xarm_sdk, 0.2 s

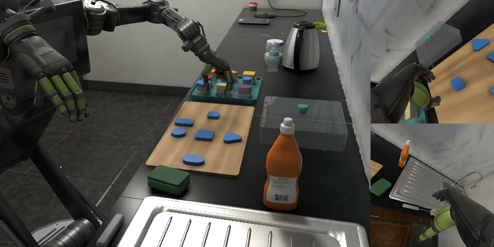R 451 -330 290, 0 0 -100, 100 0 0, 96, tips 15 -12 123, 21 106 124, 4 106 125, -13 107 122, -28 104 102. L 448 376 89, -1 1 -100, -96 -27 0, 46, tips 15 -17 124, 23 -78 125, 6 -78 125, -10 -40 66, -22 -39 60. Base. Camera 1033 -844 602, -46 78 -43, 87 50 -1
right.set_servo_cartesian([451.4, -329.7, 290.3, -179.9, 0.0, 90.0])
right.set_gripper_position(850)
right.move_thumb(15.0, -12.0, 123.1)
right.move_index(21.1, 105.6, 124.2)
right.move_middle(4.0, 106.3, 125.3)
right.move_ring(-12.5, 106.7, 121.6)
right.move_little(-28.1, 104.4, 102.2)
left.set_servo_cartesian([447.6, 375.9, 89.3, 179.8, 0.4, -74.1])
left.set_gripper_position(409)
left.move_thumb(15.2, -16.6, 124.0)
left.move_index(23.5, -77.7, 125.0)
left.move_middle(6.3, -77.8, 124.9)
left.move_ring(-9.8, -40.3, 66.1)
left.move_little(-21.6, -39.2, 59.6)
base.move(0.0, 0.0, 0.0)

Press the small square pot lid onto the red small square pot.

right.set_servo_cartesian([451.6, -329.8, 290.1, -179.9, 0.0, 90.0])
right.move_thumb(14.9, -12.0, 123.1)
left.set_servo_cartesian([457.9, 337.5, 68.0, 179.7, 0.3, -74.2])
left.set_gripper_position(419)
left.move_thumb(15.3, -15.5, 124.0)
left.move_index(23.5, -78.2, 125.1)
left.move_middle(6.3, -78.1, 124.8)
left.move_ring(-9.9, -40.3, 66.3)
left.move_little(-21.4, -39.3, 59.8)
